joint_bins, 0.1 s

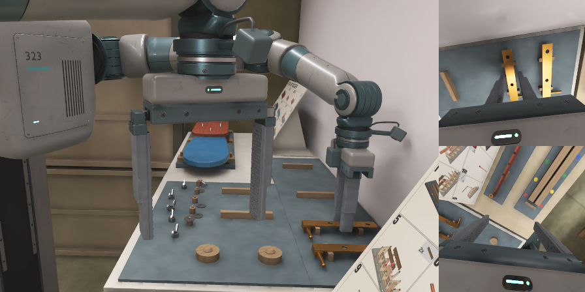R joints 100 44 -90 105 -82 94 -73, 591 -239 176, 0 0 -100, -72 -70 0, 128. L joints 96 20 -112 68 103 -73 66, 736 150 27, -1 0 -100, 36 -93 0, 35. Torso joints 642. Base. Camera 751 -597 360, -36 90 -24, 93 38 2

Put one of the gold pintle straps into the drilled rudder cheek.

128 128 128 128 128 128 128 255 128 128 128 128 128 128 128 0 128 128 128 128
